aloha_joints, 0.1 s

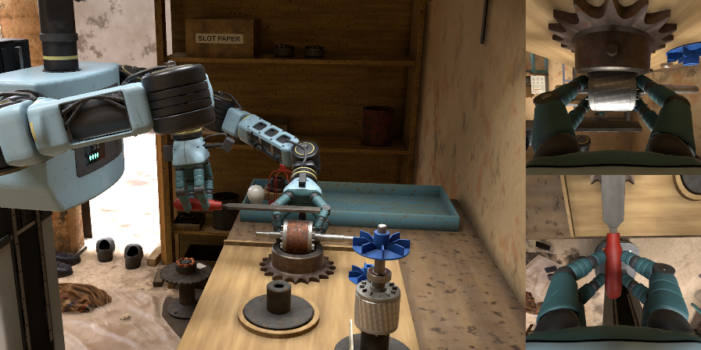R joints 103 -2 -93 112 -86 87 20, 282 84 949, 14 -5 -99, 6 -100 5, 15, tips 19 -15 130, 19 16 130, -19 17 130, -19 -17 130. L joints 60 58 -78 94 -39 49 5, 486 105 895, 5 -90 -43, 100 5 0, 60, tips 19 37 130, 19 -40 131, -19 -40 131, -19 37 131. Torso joints 658. Camera 605 -1007 1346, -16 94 -29, 98 17 0
[1.043, 1.014, -1.363, 1.640, -0.689, 0.863, 0.081, 0.54, 0.019, 0.037, 0.130, 0.019, -0.040, 0.131, -0.019, -0.040, 0.131, -0.019, 0.037, 0.131, 1.803, -0.039, -1.632, 1.948, -1.497, 1.520, 0.345, 0.13, 0.019, -0.015, 0.130, 0.019, 0.016, 0.130, -0.019, 0.017, 0.130, -0.019, -0.017, 0.130, 0.658]

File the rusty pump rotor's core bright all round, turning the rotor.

[1.042, 1.019, -1.360, 1.644, -0.684, 0.863, 0.078, 0.41, 0.019, -0.003, 0.115, 0.019, 0.019, 0.101, -0.019, 0.019, 0.101, -0.019, -0.020, 0.100, 1.806, -0.036, -1.630, 1.958, -1.498, 1.521, 0.352, 0.00, 0.019, 0.016, 0.113, 0.018, -0.030, 0.093, -0.019, -0.031, 0.087, -0.019, 0.031, 0.082, 0.658]
